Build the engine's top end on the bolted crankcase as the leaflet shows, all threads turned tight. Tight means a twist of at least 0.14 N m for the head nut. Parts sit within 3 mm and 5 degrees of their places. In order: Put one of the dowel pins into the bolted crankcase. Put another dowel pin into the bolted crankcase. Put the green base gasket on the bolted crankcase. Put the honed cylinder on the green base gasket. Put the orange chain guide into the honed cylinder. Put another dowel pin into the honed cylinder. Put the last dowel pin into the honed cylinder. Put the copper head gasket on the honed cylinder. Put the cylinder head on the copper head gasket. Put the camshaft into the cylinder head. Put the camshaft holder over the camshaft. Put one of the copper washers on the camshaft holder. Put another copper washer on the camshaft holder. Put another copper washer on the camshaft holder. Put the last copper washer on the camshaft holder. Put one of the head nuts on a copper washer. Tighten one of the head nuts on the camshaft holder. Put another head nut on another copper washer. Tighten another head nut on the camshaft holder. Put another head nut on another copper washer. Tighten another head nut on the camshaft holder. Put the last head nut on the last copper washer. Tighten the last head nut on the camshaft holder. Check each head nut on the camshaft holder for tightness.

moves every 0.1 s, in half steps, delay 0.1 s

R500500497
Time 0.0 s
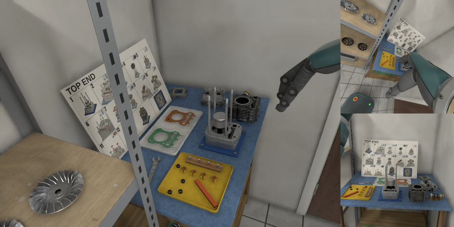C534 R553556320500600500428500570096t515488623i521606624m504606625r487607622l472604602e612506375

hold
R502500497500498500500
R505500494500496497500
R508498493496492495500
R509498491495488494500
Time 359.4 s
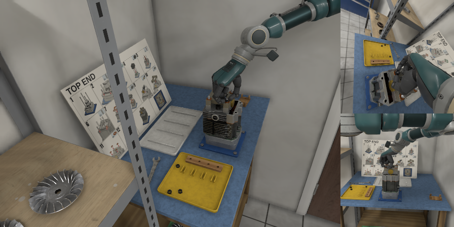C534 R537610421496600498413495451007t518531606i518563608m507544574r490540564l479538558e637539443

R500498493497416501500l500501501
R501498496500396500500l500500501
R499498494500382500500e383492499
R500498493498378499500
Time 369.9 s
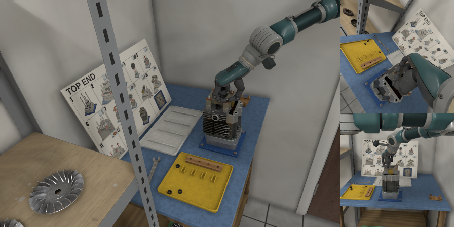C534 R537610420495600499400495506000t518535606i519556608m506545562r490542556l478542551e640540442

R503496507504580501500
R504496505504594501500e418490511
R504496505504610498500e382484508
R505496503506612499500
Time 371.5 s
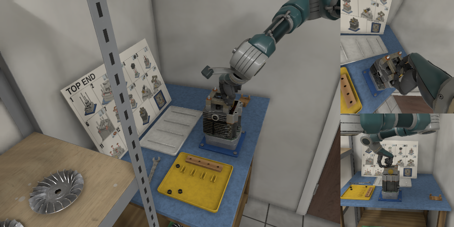C534 R538610421499600504484496599002t519534606i520556609m506545562r490543556l478542551e606541442

R503498502500410500500t498498500i499502499
R502500501500394500500t498496499i500504499
R502500501500388500500i500503500
R498498499502400501500t500498500
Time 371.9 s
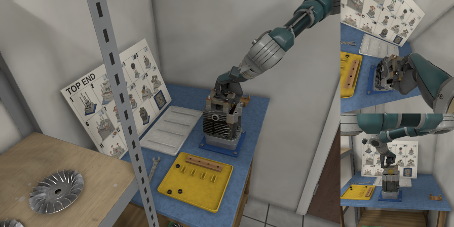C534 R538610421497600503430496572007t519531606i519559608m506545562r490542556l478542551e626540444

R497498498501418503500t500502500i500502500m500499502r500500501l500499501
R498500496499426502500m500499505r500498503
R499498497499430502500i499501500m500499505l500499501
R498498499501436503500t499501500m500500506r500499505l501499505
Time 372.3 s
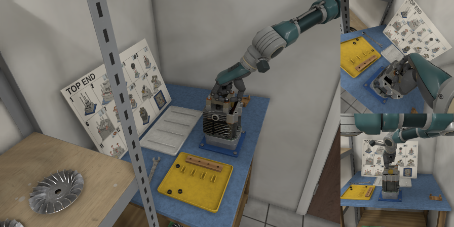C534 R538610421496600500401496516008t518531606i519562608m506544564r490541557l478541552e639540443

R500498500502442501500m500500506r500500504l501499504
R499500497500442500500m500500505r500499504
R501500496500440500500m500499503r500500502l500500502
R501500496499436502500m500500502r500500502
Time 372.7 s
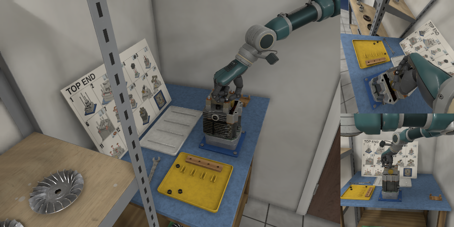C534 R537610421496600499403495477007t518532606i518563608m506544571r490540562l479540556e639539443

R499498494499432502500r500500502l500500502
R499498494499430502500m500500501r500500502l500500502
R500498493498416499500
R502498494498396499500e403496505
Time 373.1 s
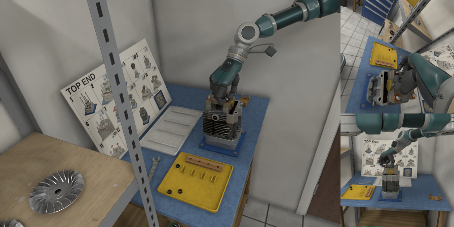C534 R537610421496600497428495430007t518532606i518563608m506544574r490540565l478540558e632540444

R500498493498382499500
R499496494500380500500l501499501e380498490
R503500492500380500500
R503496495500380500500e390500475
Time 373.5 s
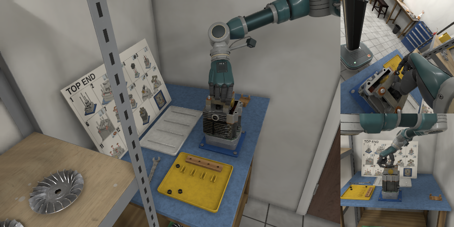C534 R537610420500600495501495400007t518532606i518563608m506543574r490540566l479539559e610540443

R505498496501386498500
R504498498501396498500e422494472
R506498499502420497500
R503498499504446498500
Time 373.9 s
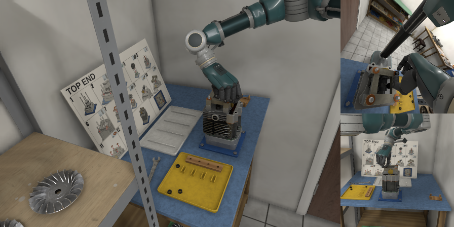C534 R537610419502600495568495427007t518532606i518563608m506543574r490540566l479539560e591540438

R503500499503470499500
hold
hold
hold
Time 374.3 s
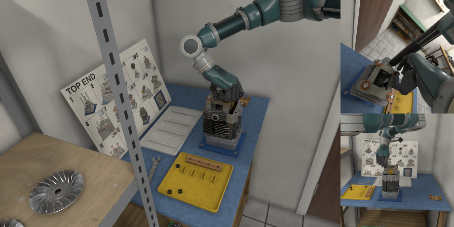C534 R538610420505600497589495455007t518532606i518563608m506543574r490540566l479539560e587539436

R502498497500502500500t500501501i500499500
R502498497500504500500t500505501i500495500
R501500498500508500500
R501500498500514500500t500499500i501495500
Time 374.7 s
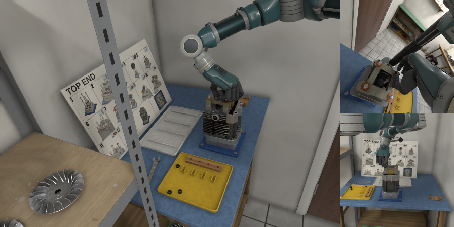C534 R538610420505600497588495453004t517533607i518560608m506543574r490540566l479539560e588539436

R502500497502528501500t500498499i500499499e510500507
R501500496502544501500t501502497i501496497m500500499l500500499
R499498497500566500500t501508496i501493496m500500497r500500497l500500497
R498500499500586500500t501510495i502491495e553504521
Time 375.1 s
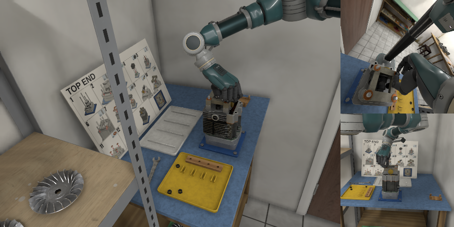C534 R538610420504600497577495437003t518533606i518558607m506543574r490540566l479539559e590539437

R500500500502602501500t501509496m500500497r500500497l501500497
R500500500502614501500t501509496i502490495m500500497r500500497l501501497
R500500500502620501500m500500497r500500497e610500523
R502500501502620501500m500500497r500500497l500500498
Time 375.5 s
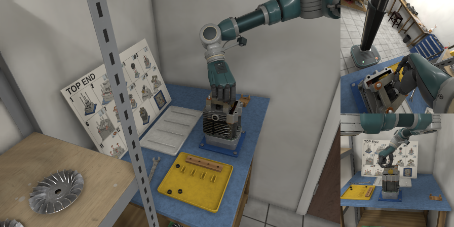C534 R537610420500600495505495400002t518534606i519558607m506543569r490540561l479539555e606541442

R502500501502616501500m500500497r500500497l500500498
R501500503502612501500
R502500501502594501500m500500497r500501498l500501498
R502500501501574503500
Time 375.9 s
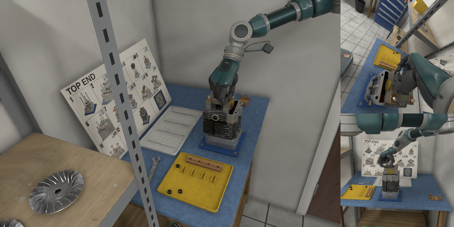C534 R537610420498600496436496423001t518535606i519558608m506543566r491540559l479540553e629540444

R502500501502564501500
R502500501502562501500m500501498r499501499l500501499
R502500501502560501500
R502500501502558501500e513492494
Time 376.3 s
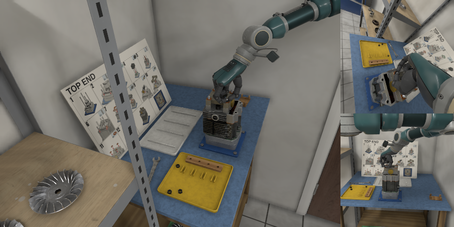C534 R537610421495600498405495470002t519535606i519558608m506544563r490541557l479541551e639539443

R502500501502558501500m500501500r500502499
R502500501503558499500
R503500499501566498500
R503500499502574501500
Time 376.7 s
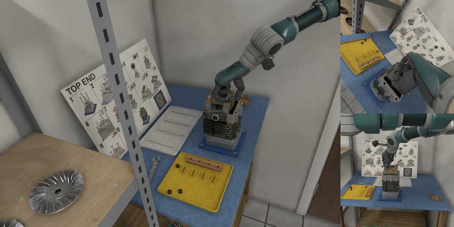C534 R537610421495600500401495512002t519534606i519558608m506545563r490543556l478541551e640539442

R503498499502580501500e456502509
R503498499502592501500
R503498499503608499500
R503498499503612499500
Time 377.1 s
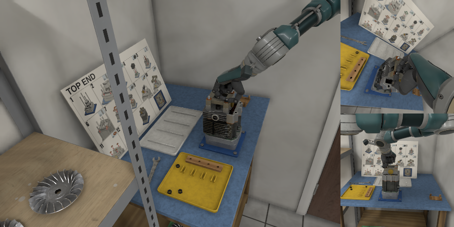C534 R538610421496600503428495569003t519534606i519558608m506545563r490543556l478541551e630540444

R501498498501604498500e381500491
R501498498501580498500
R501498498503554499500
R501498498500530500500
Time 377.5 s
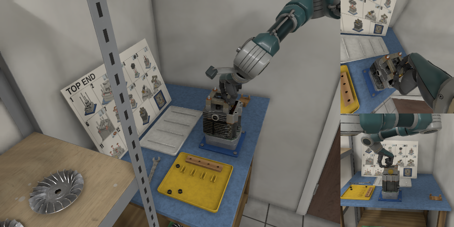C534 R538610421499600505481495598003t519533607i519557608m506545563r490543556l478541551e607541442

hold
hold
R501500498501494498500t500509495i501492495
R501500498499486497500t500504498i500496498
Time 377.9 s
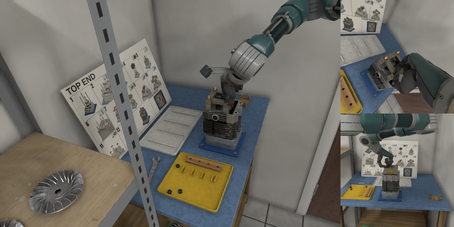C534 R538610421499600506494494600003t519533607i519557608m506545563r490543556l478541551e603542442

R500500500498472499500t500499500i501500500e529490507
R500500500498454499500i500501500
R500500500498430499500t500498500i500502500
R500502500498408499500t500498500i500503500e607492509
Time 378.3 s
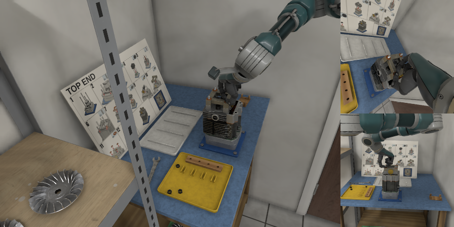C534 R538610421499600505469494595005t519532607i519557608m506545563r490543556l478541551e608540443

R501500498497396501500t499497500i500503500
R502500497497390501500
R501500496499400502500t499499499
R499498494499416502500t499501499i499502500m500499504r500500503l500500502
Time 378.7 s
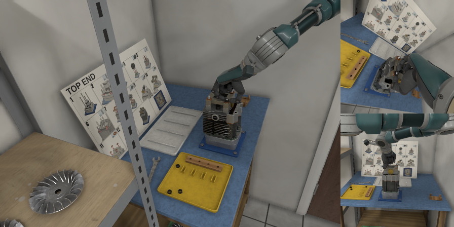C534 R538610421497600503418496557009t519529607i519560608m506545563r490543556l478541551e631539444

R497498493497426501500t499502499m500499506r500499504l500499503
R498498496497430501500m500500506r500499503
R498496496498436503500t500502500m500500506r500497504l501498505
R498496496498440503500m500499505r500498504l500500503
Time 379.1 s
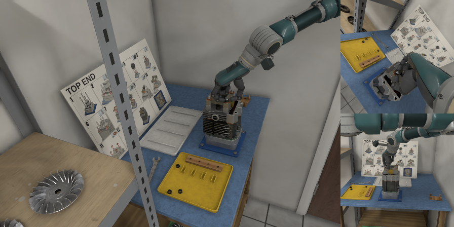C534 R538610421497600501400497504008t518530606i518562608m506544568r490542559l478540554e640539442

R499498497499442502500m500499504l500500503
R498498496499440502500m500500502r500500502l500500502
R499498494499434502500m500500501r500500502l501499503
R499498494499430502500r500500502l500500501
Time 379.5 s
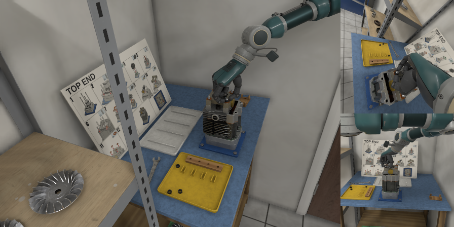C534 R537610421496600498410496456007t518531606i518562608m506544574r490540564l478540558e638539443

R499498494497426501500l500500501
R500498493498410499500r500501501
R502498494500392500500
R502498494497390501500e407540496
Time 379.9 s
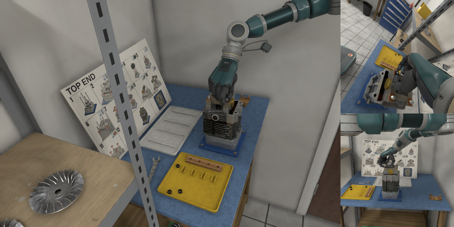C534 R537610420498600496452495412006t518532606i518562608m506543574r490540566l478539559e627541444

R502498494498400499500
R503500495498422499500
R502496497500448500500
R504500498501472498500
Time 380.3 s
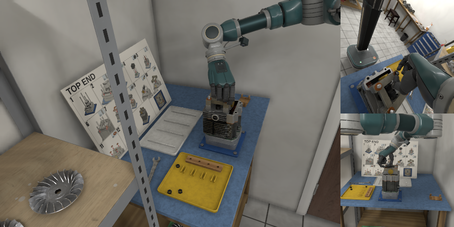C534 R537609420500600494515494401006t518532606i518562608m506543574r490541566l478539559e609546443

hold
hold
hold
R501498496t500501500i500498500
R501498496502508501500t499505500i500495500
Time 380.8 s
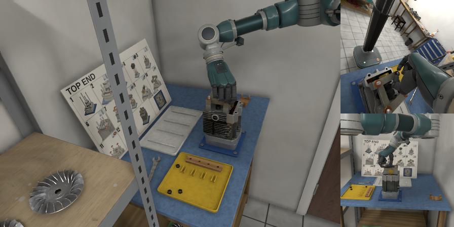C534 R537610420501600494523494403006t518532606i518562608m506543574r490541566l478539559e606547442

R501500496502534501500e527494506
R501500498502562501500t500504500i501495500
R503500499500574500500t500498500i500499500
R502500497500578500500t502506496i502492495m500500499r500500499l501500499
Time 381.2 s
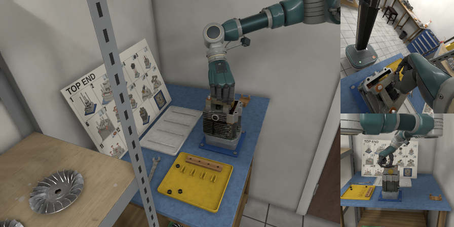C534 R537610420500600495499495400002t517534607i518559608m506543574r490541566l478539559e612546443

R501500498500578500500t503514491i503485490m500500497r500500497l501500497
R500498500502578501500t503520488i504481487e572486500
R501498498502578501500m500500497r500500497
R501498498502578501500t502520488i505480487m500500497r500500497l500500498
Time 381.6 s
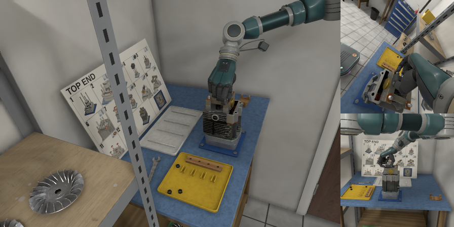C534 R537610420498600495452495413001t518535606i519558608m506543572r490540564l479539558e627544444

R501498498502574501500m500500497l500500498
R503500499502570501500i505480486m500500497r500500497l501501498
R503500499502568501500m500500497r500500497l501501498
R503500499500564500500
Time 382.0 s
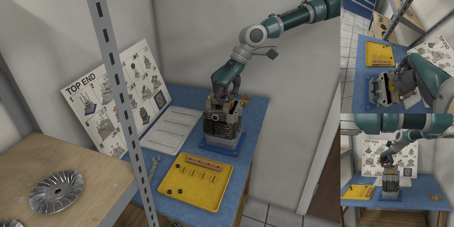C534 R537610421496600498410495457001t519535606i518558608m507543568r490540560l479540555e638542443

R501500498500564500500m500500497r500501497l500500498
R501500498500566500500
R501500498502568501500e496516499
R501498498502572501500m500501498r499501499l500501499
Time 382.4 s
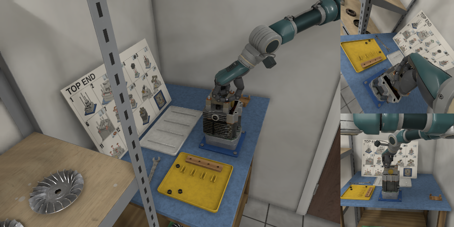C534 R537610421495600500400495503001t519535606i518558608m507544564r491541557l479540552e641543442

R500498500502576501500
R500498500502578501500
R500498500502578501500m500501500r500502499l500501499
R500498500500578500500
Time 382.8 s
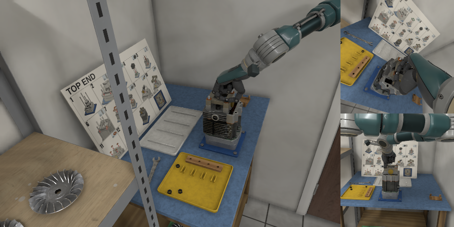C534 R538610421495600503416495554002t518534606i518558608m507545563r490542556l479541551e634547443

R500498500501576498500
R500496500501550498500
R500496500501520498500
hold
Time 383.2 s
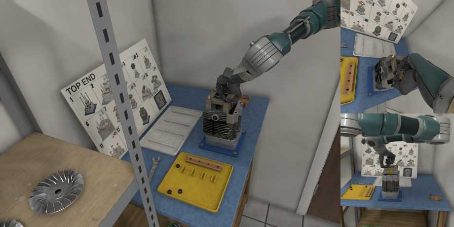C534 R538610421497600504452495587002t518534607i518557609m507545563r490543556l478542551e620551443

R500498500500502500500
hold
hold
Rt501517490i504484488
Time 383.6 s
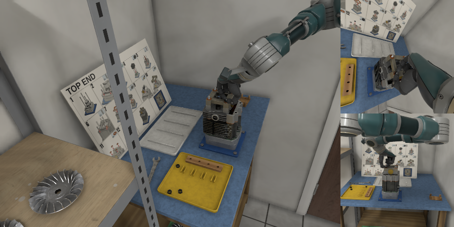C534 R538610421497600505454495588003t518534607i518557609m507545563r490543556l478542551e619551443

Rt500507497i501493496
Rt500499500i500501500
hold
R500498500t500498500i500503500
Rt500498500i500503500
Rt500496500i499506500m500500501r500499501l500500501
Rt499496500m500499505r500498504l500498504
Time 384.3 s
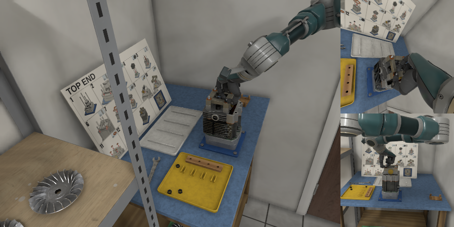C534 R538609421497600505454495588007t519531607i518560608m507545563r490543556l478542551e619551443

Rt499497499m500498507l500499503
Rt499500499i500500499m500498508r500498506l500499504
Rt500502499m500500506r500499504
Rt500503500m500500504r500500504l501498504
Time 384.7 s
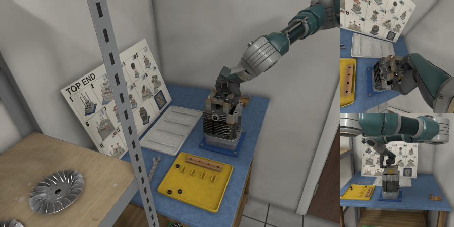C534 R538610421497600505454495588011t518528606i518564608m507543571r490541561l478541555e619551443

Rr500500503
Rl501499503
Rr500500502
R502500497500498500500m500500501
R501500496500482500500r500500501
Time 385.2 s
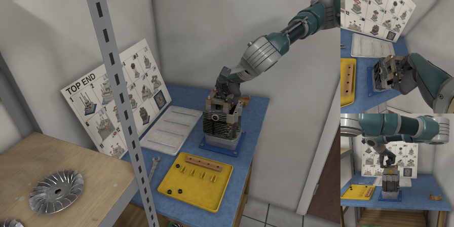C534 R538610421498600504454495588008t518530607i518564608m507543573r490540565l479539559e619551443

R501500496500460500500
R502498497500434500500
R501500498500414500500e589472497
R501498498499410502500
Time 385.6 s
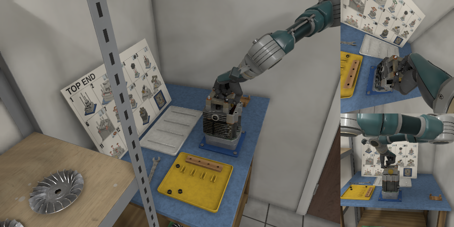C534 R538610421497600504431495572008t518531606i518564608m507543574r490540566l479539559e628549443

R499498497497416501500
R499500497497422501500
R497498498499428502500
R498498499499432502500
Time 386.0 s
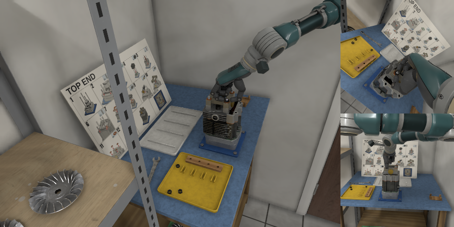C534 R538610421496600501403496525008t518531606i518564608m507543574r490540566l479539559e640545442

R499498497499436502500
R499498497499438502500e491494503
R498498496499434502500
R498496496499430502500
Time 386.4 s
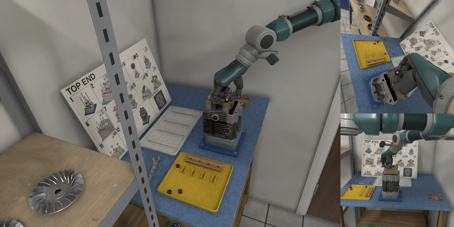C534 R537610421496600499404495471008t518531606i518564608m507543574r490540566l479539559e641543442

R500498493497428501500e457502507
R500498493498416499500
R499498494500398500500
R500498493498384499500
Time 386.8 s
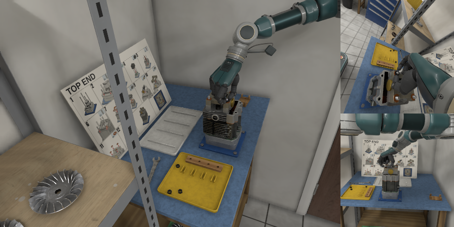C534 R537610421497600496434495425008t518531606i518564608m507543574r490540566l479539559e631544444

R502498494498380499500e386512494
R502498494498386499500
R503498495498396499500
R503498495501416498500e423500482
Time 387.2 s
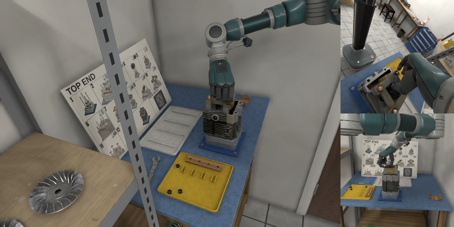C534 R537610420499600495502495400008t518531606i518564608m507543574r490540566l479539559e609547443

R504498498501442498500
R504498498501468498500
hold
hold
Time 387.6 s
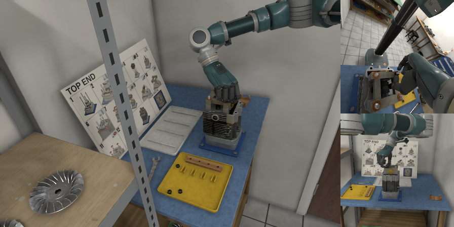C534 R537609420503600495554494416008t518531606i518564608m507543574r490540566l479539559e598547440

R502500497t500503500i500497500
R502500497503506499500t500505500i501495500
R502500497502532501500
R502500497500562500500t500502500i501495500
